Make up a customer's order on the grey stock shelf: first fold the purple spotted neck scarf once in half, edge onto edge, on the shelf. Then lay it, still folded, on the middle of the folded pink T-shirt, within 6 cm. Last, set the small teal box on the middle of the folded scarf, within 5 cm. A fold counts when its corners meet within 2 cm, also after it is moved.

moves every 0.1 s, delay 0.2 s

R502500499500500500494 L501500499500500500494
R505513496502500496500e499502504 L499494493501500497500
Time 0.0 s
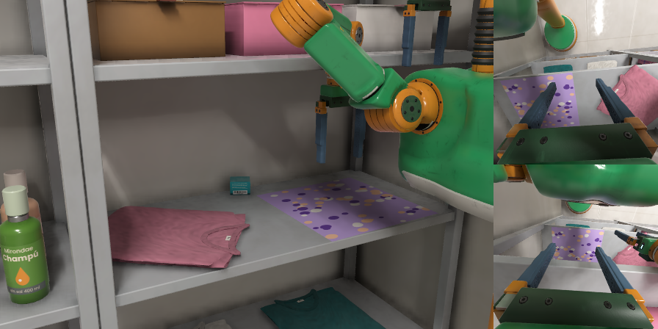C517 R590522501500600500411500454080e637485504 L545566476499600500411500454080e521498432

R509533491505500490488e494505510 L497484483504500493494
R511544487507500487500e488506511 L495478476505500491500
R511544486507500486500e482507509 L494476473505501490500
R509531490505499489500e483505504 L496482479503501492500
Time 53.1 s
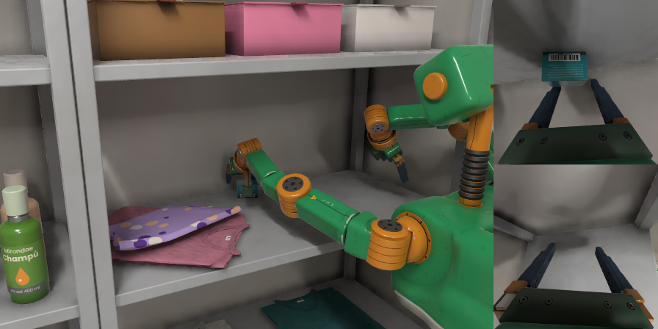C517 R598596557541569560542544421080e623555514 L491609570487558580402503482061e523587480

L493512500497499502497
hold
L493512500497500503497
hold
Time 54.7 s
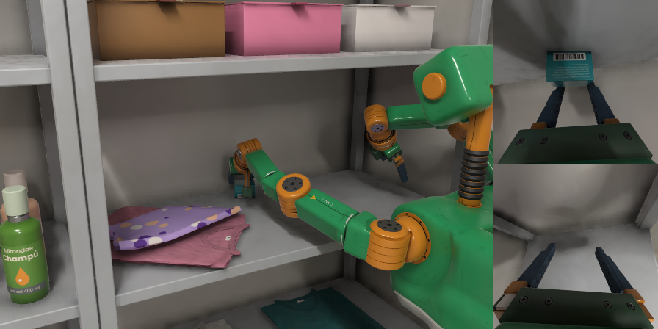C517 R598596557541569560542544421080e623555514 L491610570486559580402502482045e523587480

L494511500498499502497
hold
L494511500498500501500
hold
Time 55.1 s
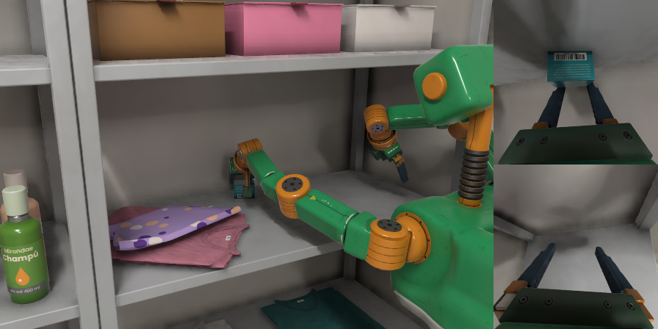C517 R598596557541569560542544421080e623555515 L491610570486559580402501481042e523588480

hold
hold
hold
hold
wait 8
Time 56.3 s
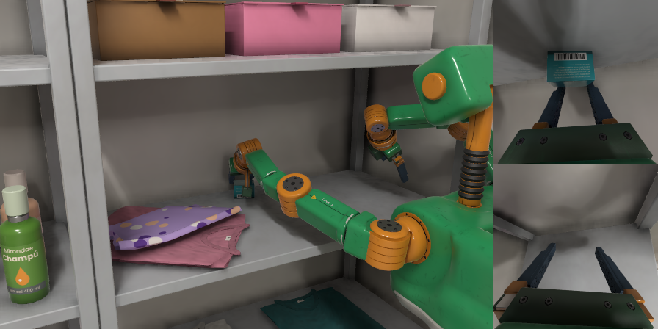C517 R598596557541569560542544421080e623555515 L490610570486559580402502481042e523587480

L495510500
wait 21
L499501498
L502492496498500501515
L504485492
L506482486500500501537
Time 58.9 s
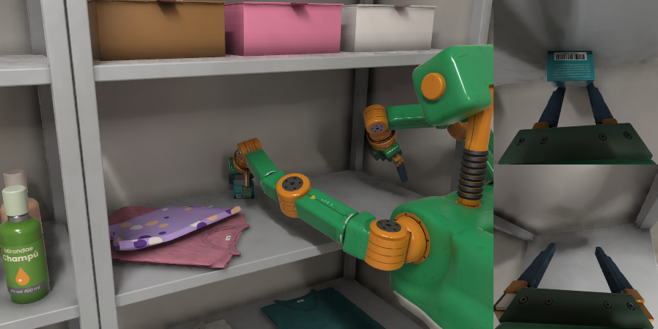C517 R598596557541569560542544421080e623555515 L490610570486560579402501481041e523587480

L508486480
L508492480
L504498487500501500500
hold
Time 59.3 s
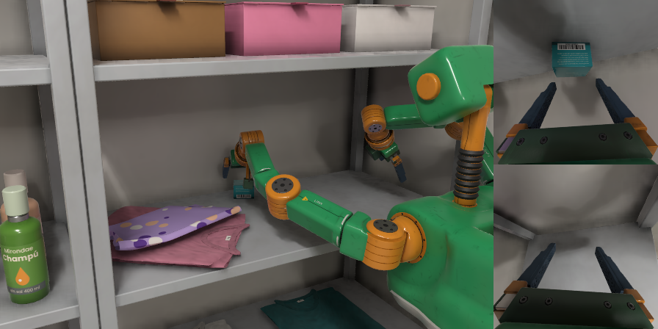C517 R597596557541569560542544421080e624554514 L491603565485560579402500481080e517586473

L502501500
hold
hold
hold
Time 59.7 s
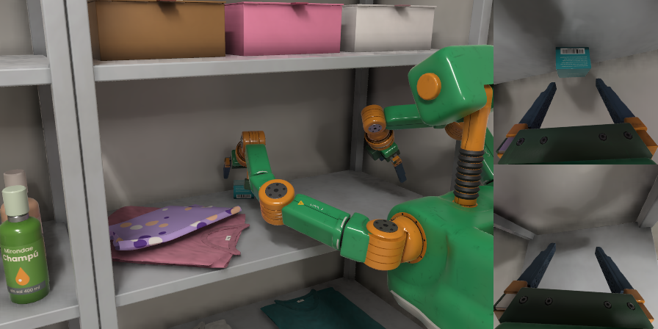C517 R597596558541569560542544421080e624554514 L492603562485560579402500481080e515587470

L502500498e500496499
L502500497e499496498
hold
hold
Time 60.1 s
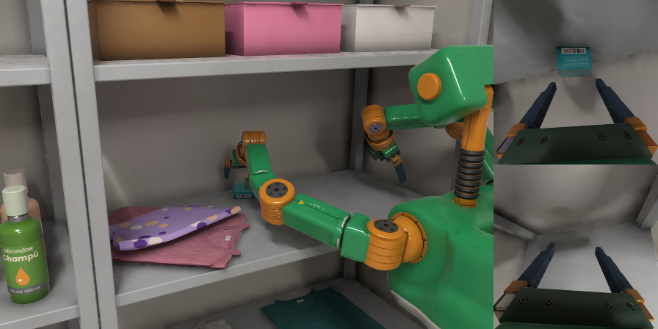C517 R597596557541569560542544421080e624554514 L492603562485560579402500482080e515586470

hold
L501506500496503500500
L501512501493507500500
L502515501494507499500
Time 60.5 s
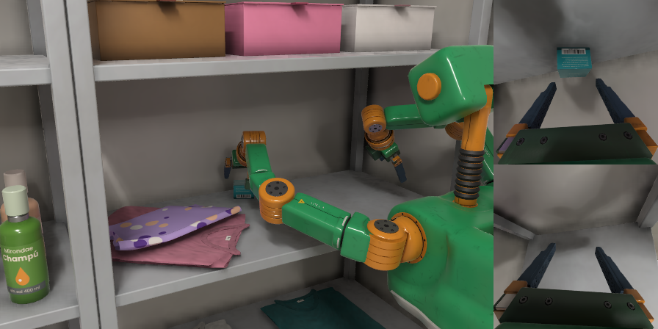C517 R597596557541569560542544421080e624554514 L492603562486561578402500482080e515586469

L502516499496504500500
L502515498498502500500
L502513498498502500500
L502508498
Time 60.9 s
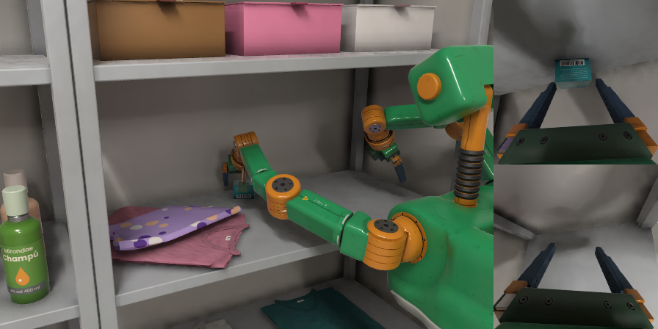C517 R597596558541569560542544421080e624554514 L492610562493567574400500491080e518586474

hold
hold
hold
L502500498500500500497
hold
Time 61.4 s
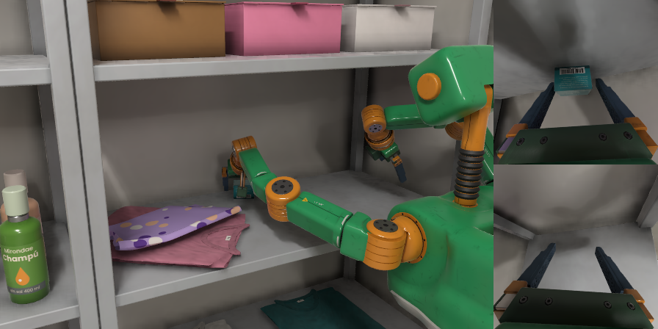C517 R597596557541569560542544421080e624554514 L492613562494568573400500492080e518587475

L502500499
L502500499500500500497
hold
L502500498500500500497
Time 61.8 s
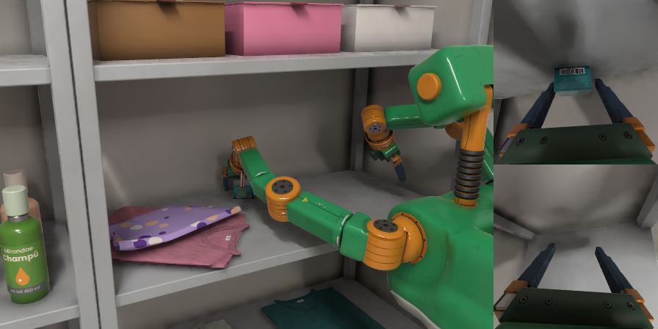C517 R597596557541569560542544421080e624554514 L492613562495568573400500492074e518587475

hold
L502500499500500501497
hold
L502499499500500500497
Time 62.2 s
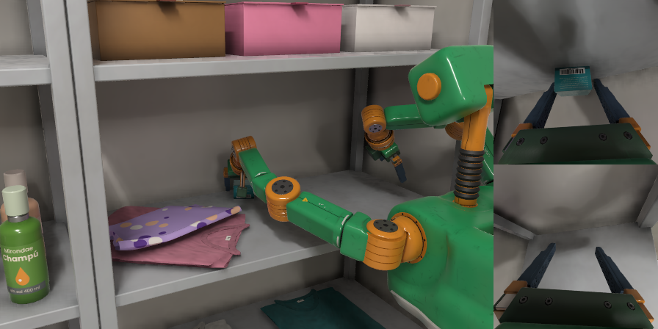C517 R597596557541569560542544421080e624554514 L492613562495568573400500492068e518587475

hold
L502500498500499500497
L502500498
L502500498500500500497
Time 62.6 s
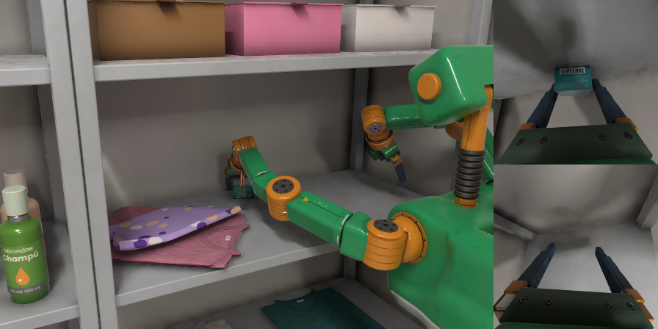C517 R597596557541569560542544421080e624554514 L492613562494568573400500492062e519587475

hold
L502500499501500500497
hold
L502500498500500500497
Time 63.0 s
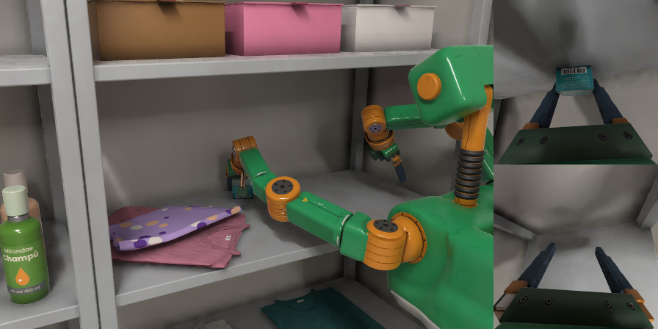C517 R597596557541569560542544421080e624554514 L492613562494568573400500492057e518587475

hold
hold
L502497498
L502491497
L502486496
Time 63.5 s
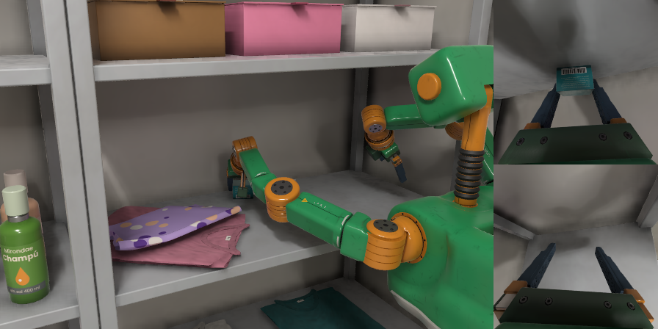C517 R597596557541569560542544421080e624554514 L492613562494568573400500492056e518587474

L502484495
L501484493500499501500
L499482490500498501500
L498480487500497500500
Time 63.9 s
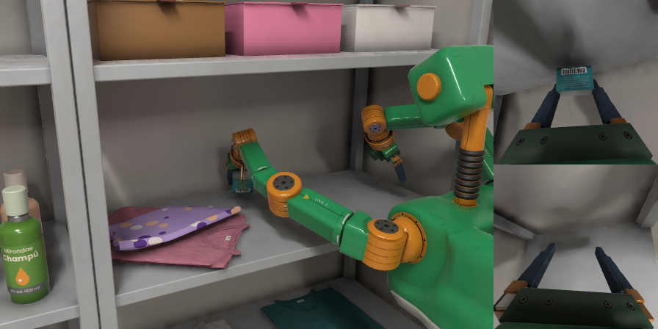C517 R597596557541569560542544421080e624554514 L492607561494568573400500491056e519584475

L498480485500497500500
L498484488500497500500
hold
L502499498
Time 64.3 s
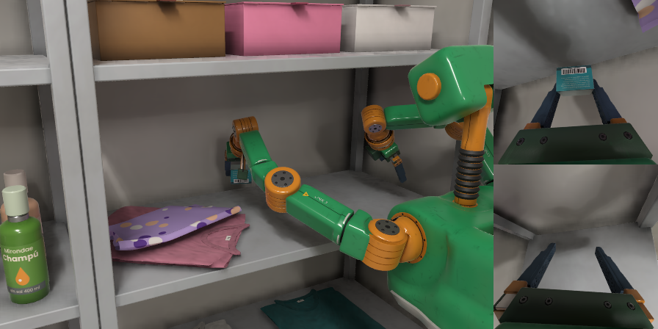C517 R597596557541569560542544421080e624554514 L491599556491568573401500487056e518581471

hold
hold
L488499483500495500500
L474498466500489500500
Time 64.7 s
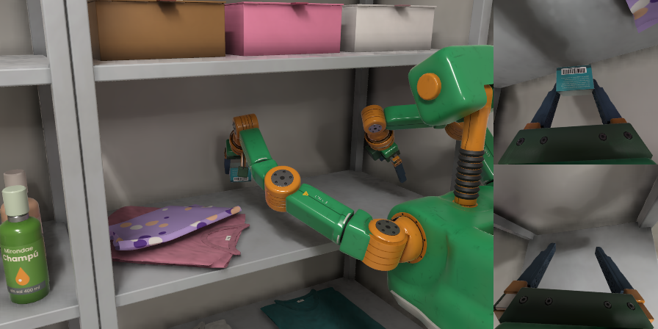C517 R597596558541569560542544421080e624555514 L491598555490568572401500486056e517580471

L469498459500486500500
L469498460500486500500
L469498461500486500500
L469498461500486500500e492500475
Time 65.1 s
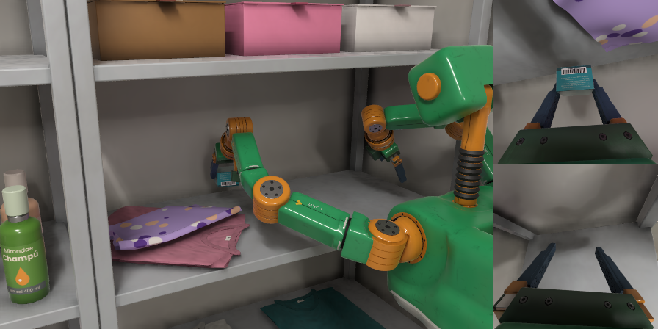C517 R597596557541569560542544421080e624554514 L480597541479568570404500471056e511582461

L469498461500486500500
L469497460500486500500
L468497460499486500500
L469497461499486500500
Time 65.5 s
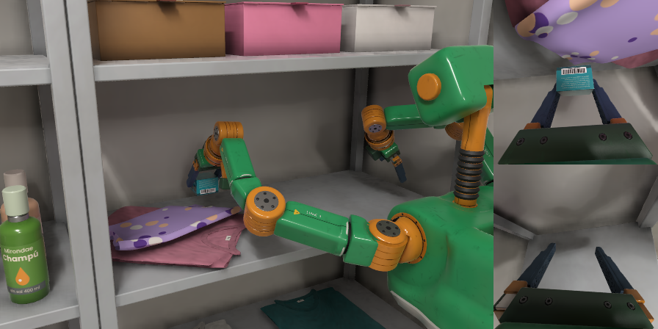C517 R597596557541569560542544420080e624555514 L466596524465568565412501452056e508583449

L471499463500486500500
L473501465500487500500
L479505472499490501500
L486510481499493501500
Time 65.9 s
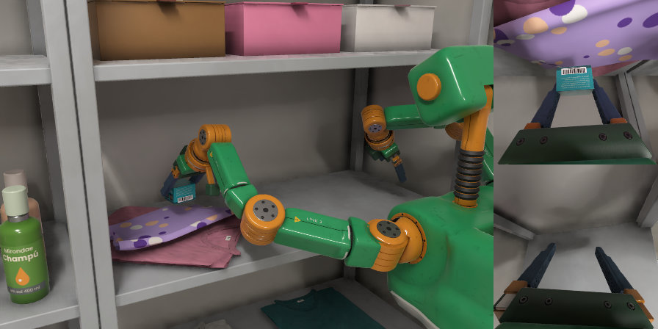C517 R597596557541569560542544421080e624555514 L453596507453568556424501435056e507584442

L491515489500496500500
L496517494
L499516496
L500513497
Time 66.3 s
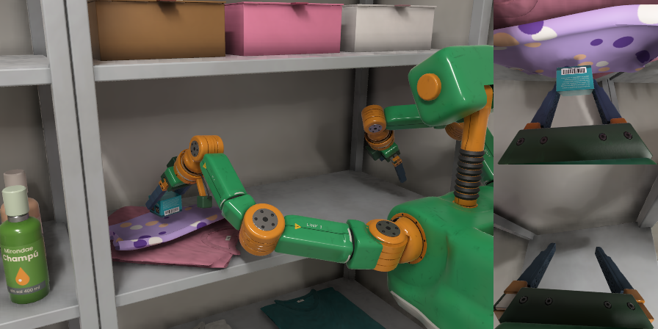C517 R597596557541569560542544421080e624555514 L447601500448568552430501429056e506587437

L501510498
L501508499
L501504500
hold
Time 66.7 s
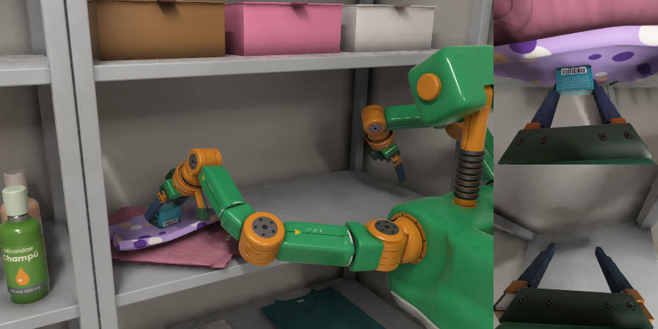C517 R597596557541569560542544421080e624555514 L446607499448568552430500429056e506590434

L502501500
hold
hold
hold
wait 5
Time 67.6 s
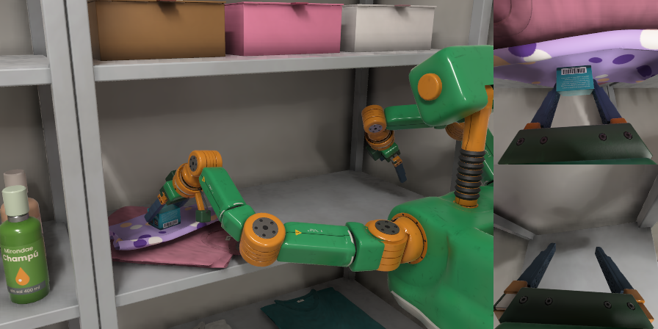C517 R597596557541569560542544421080e624555514 L446607499448568552430500429056e506590433

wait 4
L501501500500499500524
hold
hold
L502499499
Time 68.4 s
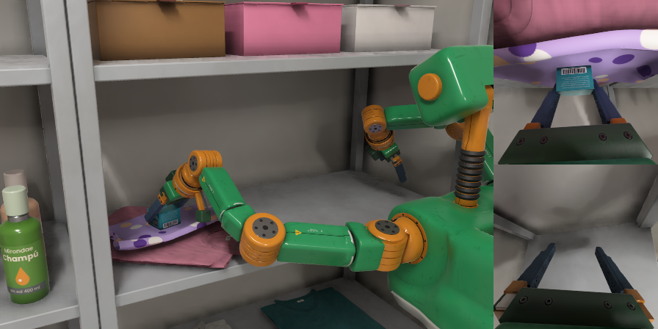C517 R597596557541569560542544421080e624555515 L446607499448568551430500428060e506590433

hold
L505494496
L508488492
L510484490
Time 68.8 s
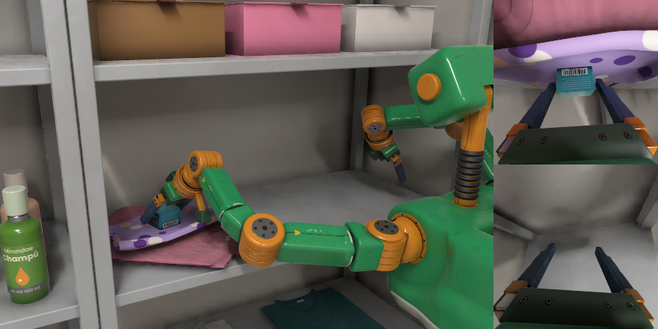C517 R597596557541569560542544421080e624555514 L446608499447568551430500428080e506590433

L511483490
L514483489
L518482489500501500500
L524481489500501501500
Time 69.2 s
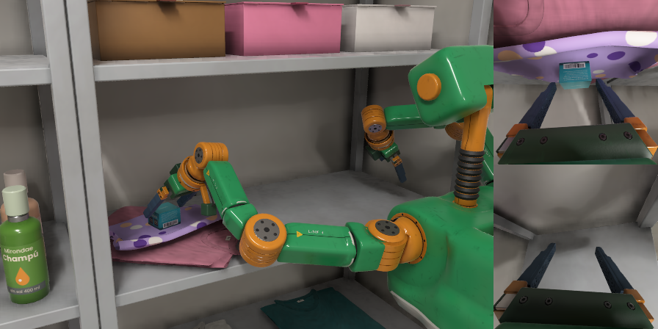C517 R597596557541569560542544421080e624555514 L450602496447568551430500428080e507589431

L530480489501501501500
L533479489501502501500
L535480489501502501500
L536480489501502501500
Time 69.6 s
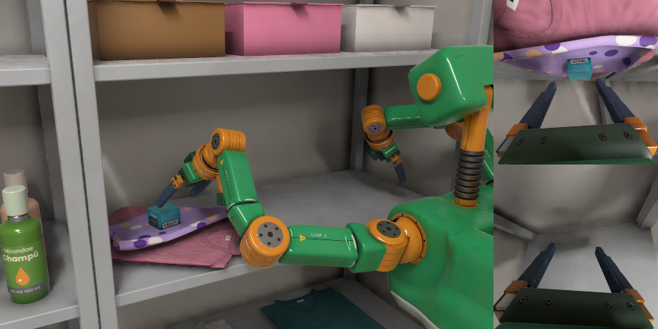C517 R597596557541569560542544420080e624555514 L460593491447567552430500429080e508589427

L536480489501502501500
L527485492
L512494496500501500500
hold
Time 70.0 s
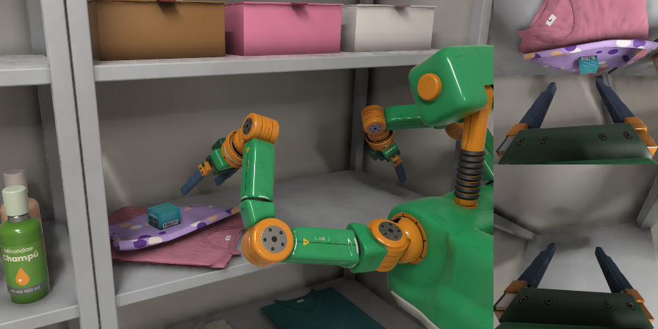C517 R597596557541569560542544420080e624555514 L474584487447564555428500430080e509587425

L501500500
hold
hold
hold
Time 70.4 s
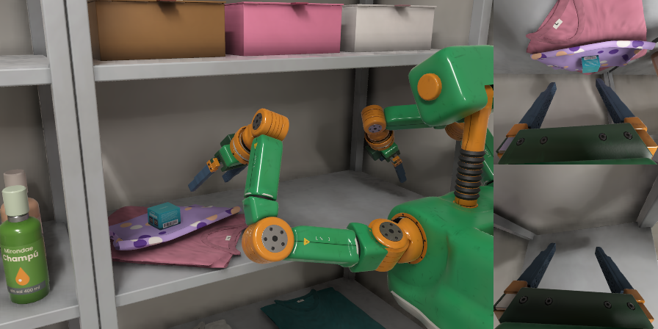C517 R597596557541569560542544421080e624555514 L477583486447564555428500431080e509587425

hold
hold
hold
hold
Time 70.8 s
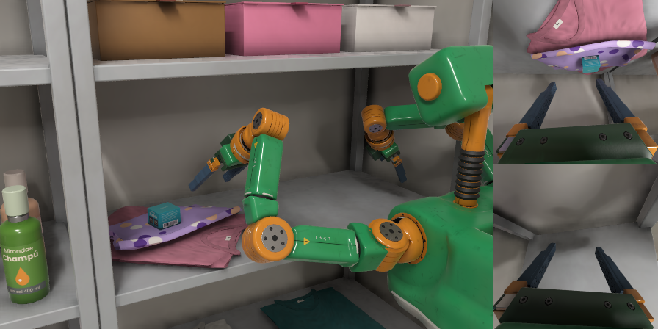C517 R597596557541569560542544421080e624555514 L477583486447564555428500431080e509587426

hold
hold
hold
hold
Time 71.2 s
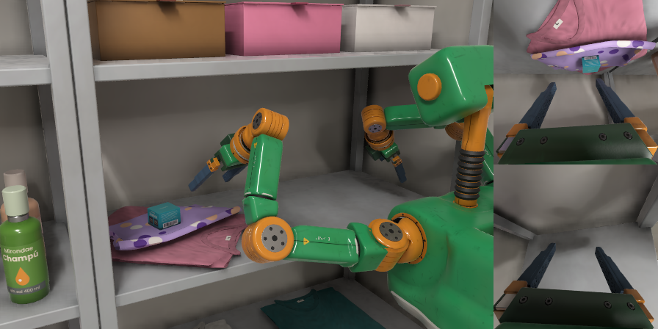C517 R597596557541569560542544421080e624555514 L477583486447564555428500431080e509587426

hold
hold
hold
hold
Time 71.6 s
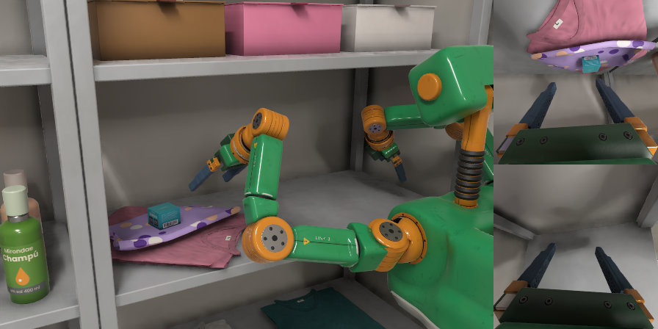C517 R597596557541569560542544421080e624555514 L477583486447564555428500431080e509587426

done
